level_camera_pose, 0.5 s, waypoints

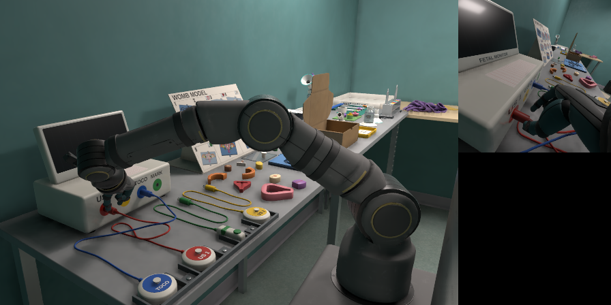R -271 360 764, -42 86 28, 56 0 83, 11, tips 11 24 104, 13 59 106, 6 37 54. Base. Camera 431, 0 29 96, 100 0 0
R432590441458586528556500583011t500500500i500500500m500500500 B500500500

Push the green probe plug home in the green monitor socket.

R475586466459587529558500582015t502496500i500500499m499499507
